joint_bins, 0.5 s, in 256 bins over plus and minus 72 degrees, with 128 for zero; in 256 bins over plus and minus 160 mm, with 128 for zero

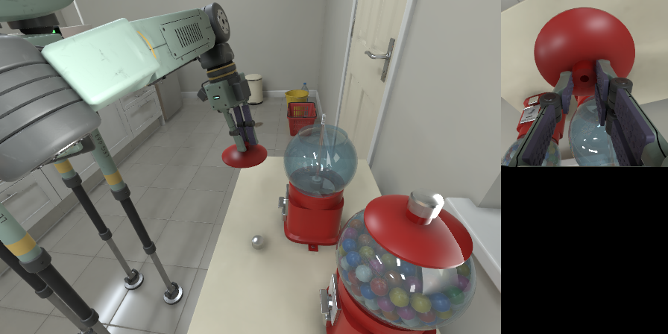R joints 34 110 -71 127 -76 96 -75, 569 192 246, 25 -4 -97, 16 99 1, 23. Torso joints 599. Base. Camera 786 -268 520, -34 75 -57, 93 37 -6

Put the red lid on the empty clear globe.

121 139 136 93 136 142 107 33 128 128 128 128
